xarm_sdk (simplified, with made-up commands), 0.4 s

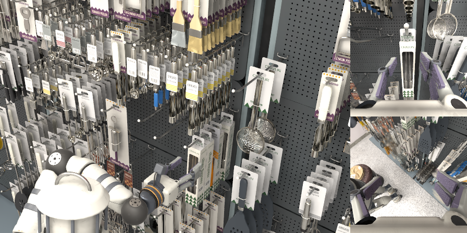R 330 -243 1130, 37 57 -73, 75 -65 -14, 120. L 509 66 1171, 100 9 -1, 9 -100 0, 57. Camera -357 -612 2050, 64 54 -54, 66 -75 3
right.set_servo_cartesian([329.9, -243.2, 1129.8, -169.4, -41.9, 41.7])
right.set_gripper_position(850)
left.set_servo_cartesian([508.8, 65.7, 1170.9, 172.7, -89.7, 12.4])
left.set_gripper_position(407)

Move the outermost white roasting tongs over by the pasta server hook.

right.set_servo_cartesian([329.7, -243.3, 1130.0, -169.3, -41.9, 41.7])
left.set_servo_cartesian([553.1, 70.9, 1170.6, 212.0, -89.7, -27.4])
